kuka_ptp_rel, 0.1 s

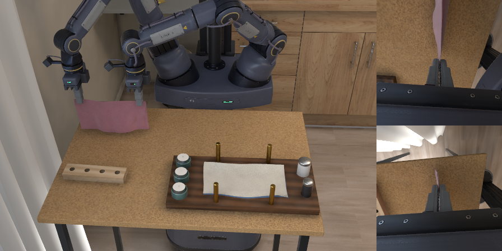R joints -15 17 -59 104 -1 54 50, 347 -454 133, 0 0 -100, -100 0 0, 2. L joints -47 64 22 66 -31 74 -15, 348 -244 131, 0 1 -100, -100 1 0, 2. Torso joints 570. Base. Camera 1628 68 1026, -79 -9 -61, -9 100 -3

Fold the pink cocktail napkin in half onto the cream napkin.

R: PTP_REL {A1 -3.64, A2 -2.10, A3 -0.69, A4 -0.06, A5 -2.09, A6 1.67, A7 3.23}
R: GRIP(0.0)
L: PTP_REL {A1 0.51, A2 -2.14, A3 0.06, A4 1.18, A5 0.06, A6 0.69, A7 -0.40}
L: GRIP(0.0)
